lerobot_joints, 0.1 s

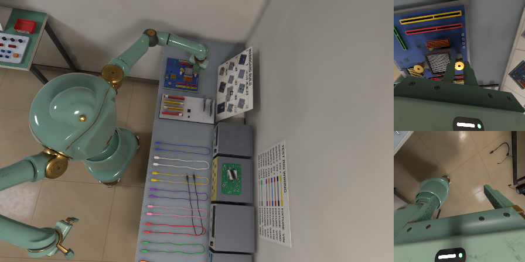R joints 38 143 -29 124 159 -85 25, 300 -457 276, 0 0 -100, 0 -100 0, 110. L joints 88 87 -82 73 122 -100 108, 412 651 80, 0 0 -100, 100 2 0, 20. Torso joints 231. Base. Camera 602 -194 1371, -1 34 -94, 90 42 14
{"right_j1.pos": 37.8, "right_j2.pos": 143.2, "right_j3.pos": -29.3, "right_j4.pos": 124.2, "right_j5.pos": 158.5, "right_j6.pos": -84.5, "right_j7.pos": 25.2, "right_grip.pos": 100, "left_j1.pos": 88.0, "left_j2.pos": 87.5, "left_j3.pos": -82.0, "left_j4.pos": 73.5, "left_j5.pos": 122.1, "left_j6.pos": -100.4, "left_j7.pos": 107.9, "left_grip.pos": 18, "t1.pos": 231.2, "forward.pos": 0.0, "left.pos": 0.0, "turn_left.pos": 0.0}

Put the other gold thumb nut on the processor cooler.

{"right_j1.pos": 37.7, "right_j2.pos": 143.2, "right_j3.pos": -29.3, "right_j4.pos": 124.2, "right_j5.pos": 158.5, "right_j6.pos": -84.5, "right_j7.pos": 25.2, "right_grip.pos": 100, "left_j1.pos": 87.9, "left_j2.pos": 87.5, "left_j3.pos": -82.0, "left_j4.pos": 73.5, "left_j5.pos": 122.0, "left_j6.pos": -100.1, "left_j7.pos": 107.8, "left_grip.pos": 9, "t1.pos": 231.4, "forward.pos": 0.0, "left.pos": 0.0, "turn_left.pos": 0.0}
